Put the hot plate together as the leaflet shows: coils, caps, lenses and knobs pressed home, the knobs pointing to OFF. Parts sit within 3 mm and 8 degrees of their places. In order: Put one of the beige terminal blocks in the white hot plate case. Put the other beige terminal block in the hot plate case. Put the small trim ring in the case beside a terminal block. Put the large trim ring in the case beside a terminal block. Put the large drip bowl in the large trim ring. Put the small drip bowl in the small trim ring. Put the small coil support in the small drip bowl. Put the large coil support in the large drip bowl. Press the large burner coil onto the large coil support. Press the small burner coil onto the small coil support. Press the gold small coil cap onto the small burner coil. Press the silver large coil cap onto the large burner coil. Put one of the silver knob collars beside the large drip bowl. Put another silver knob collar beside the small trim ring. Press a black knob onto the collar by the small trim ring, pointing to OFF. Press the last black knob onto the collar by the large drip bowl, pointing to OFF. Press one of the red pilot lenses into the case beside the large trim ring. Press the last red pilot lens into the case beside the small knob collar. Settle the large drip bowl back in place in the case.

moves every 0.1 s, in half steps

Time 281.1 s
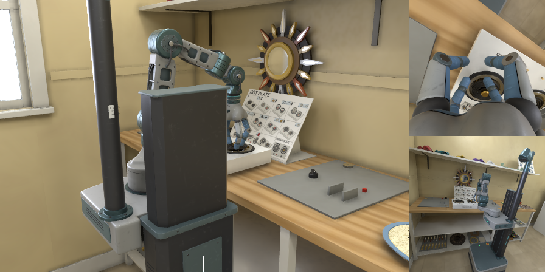C515 R529601589500600501463499593051t500465658i536500658m500535658r464500658e470506559

R491504460498472500500
R496504480498484500500
hold
hold
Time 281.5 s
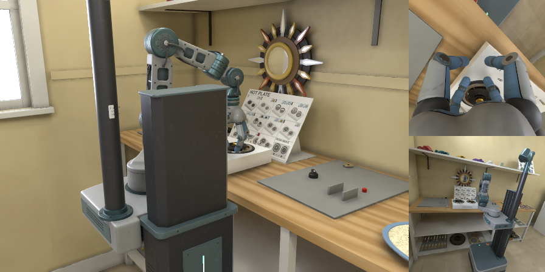C515 R528601583501600500451500587051t500465658i536500658m500535658r464500658e467505557

hold
B501500500
B506500501
B512500502
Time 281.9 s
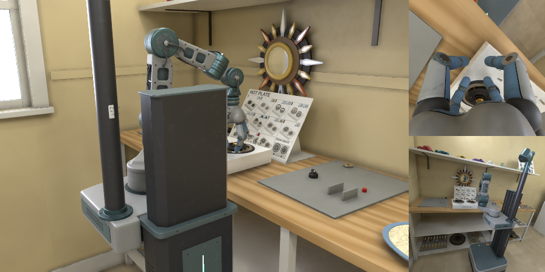C515 R527601584500600500451500587051t500465658i536500658m500535658r464500658e467505558

R498500502 B519500504
B525500506
B531500507
B537500507
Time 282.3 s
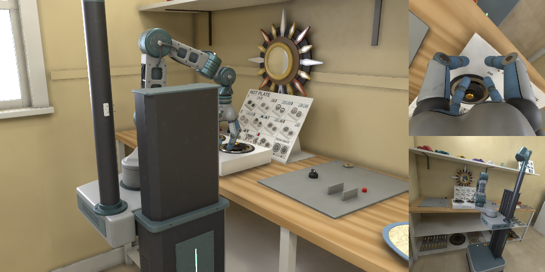C515 R520601593500600500450500586051t500465658i536500658m500535658r464500658e460505567

B542500508
B547501510
B552501511
B557501510
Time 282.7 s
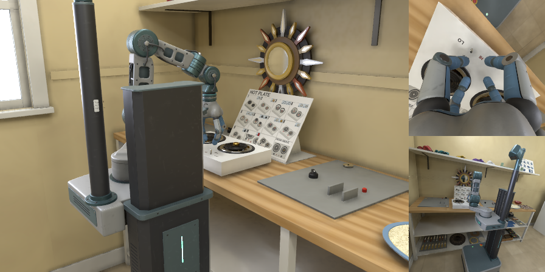C515 R505601611500600500447500585051t500465658i536500658m500535658r464500658e446505583

B560500509
B563501511
B566501513
B569501513
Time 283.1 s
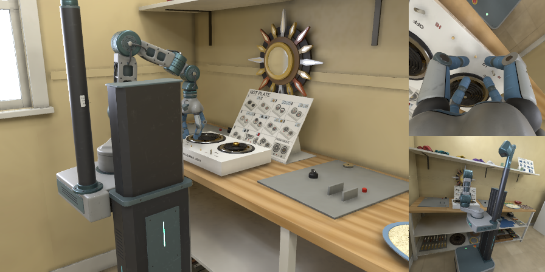C515 R484601635500600500444500583051t500465658i536500658m500535658r464500658e426505604

B570501512
B571501513
B572501513
B572501513
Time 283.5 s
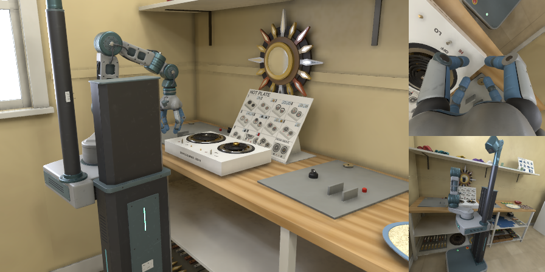C515 R460601661500600500441500581051t500465658i536500658m500535658r464500658e403505628

B571501513
B570501512
B568501512
B566501512
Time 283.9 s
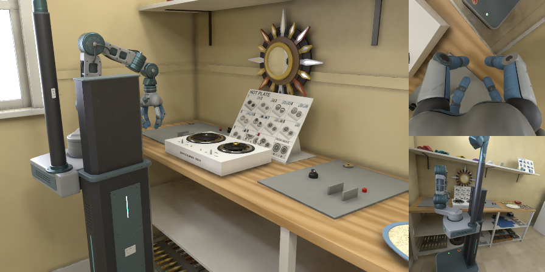C515 R435601685501600500438500578051t500465658i536500658m500535658r464500658e379505650

B563501511
B560501511
B556500510
B551500509
